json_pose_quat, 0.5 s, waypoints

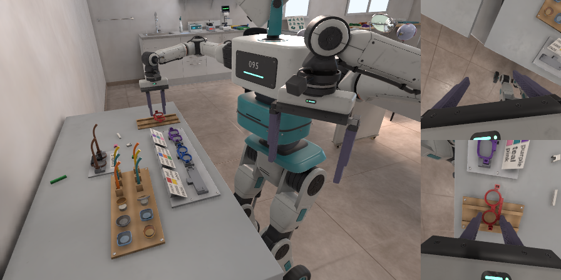R 332 -489 57, 0 0 -100, 97 -22 0, 52. L 319 370 219, 0 0 -100, 38 -93 0, 128. Base. Camera 719 649 534, -45 -75 -48, -85 53 -3
{"right": {"position": [0.332, -0.489, 0.057], "rotation": [0.000, -0.782, -0.623, 0.000], "gripper": 0.052}, "left": {"position": [0.319, 0.370, 0.219], "rotation": [0.002, -0.981, -0.193, -0.001], "gripper": 0.128}, "base": [0.000, 0.000, 0.000]}

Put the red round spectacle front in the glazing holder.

{"right": {"position": [0.362, -0.291, 0.064], "rotation": [0.002, -0.782, -0.624, 0.000], "gripper": 0.051}, "left": {"position": [0.320, 0.370, 0.219]}}
